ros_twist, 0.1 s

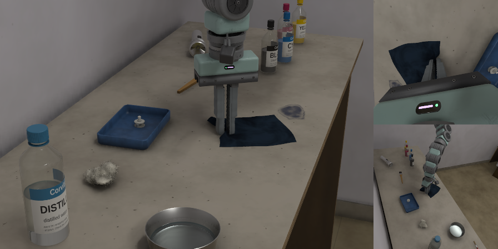R 413 -59 13, 0 1 -100, 53 -85 -2, 9. Camera 1455 251 522, -85 -32 -42, -35 94 0

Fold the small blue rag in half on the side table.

twist: {linear: {x: 0.000, y: 0.000, z: 0.000}, angular: {x: 0.00, y: 0.00, z: 0.00}}
gripper: {position: 0.004}
